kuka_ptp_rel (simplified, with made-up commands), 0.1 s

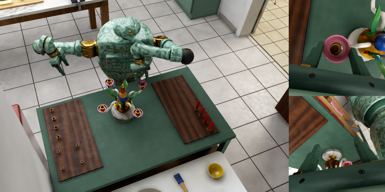R joints 119 100 -55 123 -110 152 82, 299 -392 241, 8 33 -94, -97 25 0, 70. L joints 132 22 -79 132 -133 131 72, 413 73 194, 49 9 -87, 19 -98 1, 54. Torso joints 177. Base. Camera 1566 -136 1509, -61 12 -78, 14 99 4

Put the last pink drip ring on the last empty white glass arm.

L: PTP_REL {A1 -0.14, A2 -0.20, A3 -0.11, A4 0.07, A5 -0.15, A6 -0.04, A7 0.27}
L: GRIP(44.5)
